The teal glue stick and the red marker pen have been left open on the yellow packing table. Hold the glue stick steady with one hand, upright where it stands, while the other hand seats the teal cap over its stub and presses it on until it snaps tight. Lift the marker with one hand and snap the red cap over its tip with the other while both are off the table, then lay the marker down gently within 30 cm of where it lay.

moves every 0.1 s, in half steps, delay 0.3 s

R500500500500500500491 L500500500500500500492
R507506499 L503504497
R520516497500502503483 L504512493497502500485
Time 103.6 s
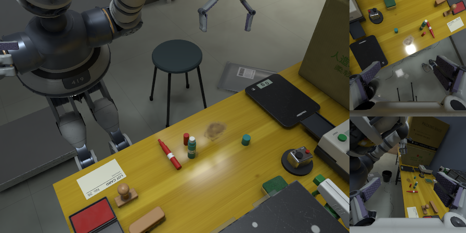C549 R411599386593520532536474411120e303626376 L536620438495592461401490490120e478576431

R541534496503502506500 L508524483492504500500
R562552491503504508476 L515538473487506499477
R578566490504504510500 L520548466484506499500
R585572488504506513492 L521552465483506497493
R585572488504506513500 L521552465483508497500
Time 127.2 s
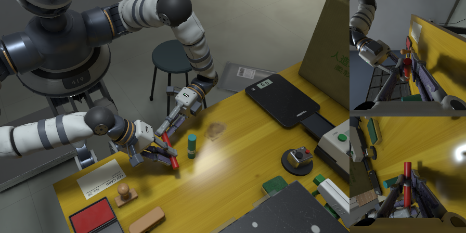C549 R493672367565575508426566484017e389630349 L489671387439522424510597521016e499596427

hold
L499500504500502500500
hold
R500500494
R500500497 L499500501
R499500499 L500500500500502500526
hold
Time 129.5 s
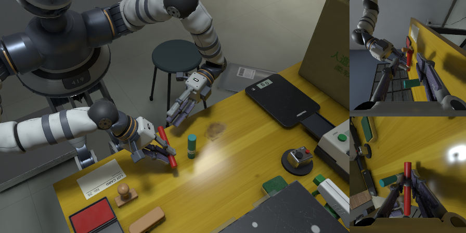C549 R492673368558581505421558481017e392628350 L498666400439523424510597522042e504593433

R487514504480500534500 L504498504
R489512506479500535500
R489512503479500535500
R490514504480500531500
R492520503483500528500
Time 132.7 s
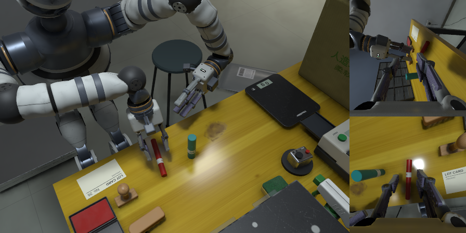C549 R484671373523595480407515467044e409614363 L503664406439523424510597521042e506592437

R489460503510492476500
R493474501507496484500
R496488501503498492500
hold
hold
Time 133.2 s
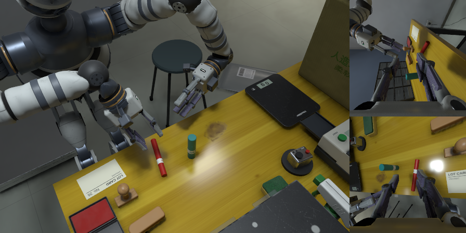C549 R480659373548587490417542462044e391612352 L503664406439523424510597521042e507592437

hold
hold
hold
hold
hold
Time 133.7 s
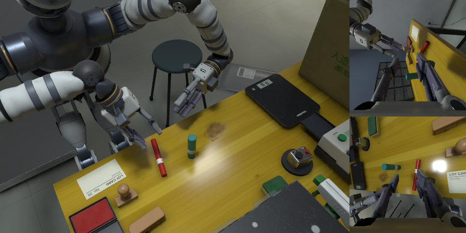C549 R480658374551586491419544462044e389612351 L503664405439523424510597521042e506592437

hold
hold
hold
hold
hold
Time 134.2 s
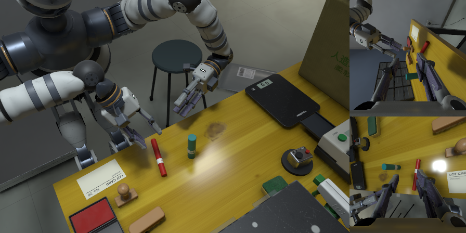C549 R480658374551586491419544462044e389612351 L503664405439523424510597521042e506592437

done
